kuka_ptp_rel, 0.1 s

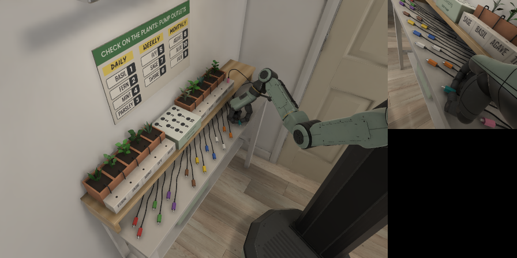R joints 107 32 70 39 -101 -66, 43 -567 4, 9 17 -98, 87 -48 0, 0, tips 22 42 127, 25 67 130, 8 52 84, -13 48 75. Torso joints 580. Base. Camera 733 48 884, -39 -57 -72, -83 56 0

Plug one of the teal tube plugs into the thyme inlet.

PTP_REL {A1 -0.21, A2 -1.06, A3 4.58, A4 -0.14, A5 -0.54, A6 0.11}
SET_thumb({thumb_x -0.7, thumb_y -4.5, thumb_z 2.7})
SET_index({index_x -0.7, index_y 3.2, index_z 2.8})
SET_middle({middle_x 0.0, middle_y 0.0, middle_z -1.2})
SET_ring({ring_x 0.0, ring_y 0.5, ring_z -1.8})
